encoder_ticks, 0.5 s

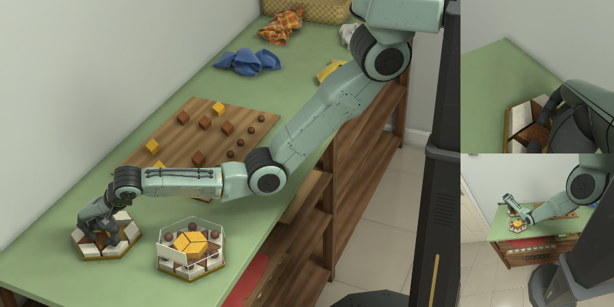R joints -34 39 64 -23 -73 39, 723 356 808, 0 0 -100, 100 -7 0, 16, tips 22 31 129, 24 79 130, 8 54 78, -13 51 70. Torso joints 582. Base. Camera -228 1336 1996, 39 -72 -58, -90 -42 -8
1664,2486,2772,1787,1219,2491,16,22,31,129,24,79,130,8,54,78,-13,51,70,582,0,0,2048

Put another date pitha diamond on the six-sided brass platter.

1663,2487,2766,1785,1224,2496,1,23,35,128,24,76,129,8,53,79,-13,50,70,582,0,0,2048
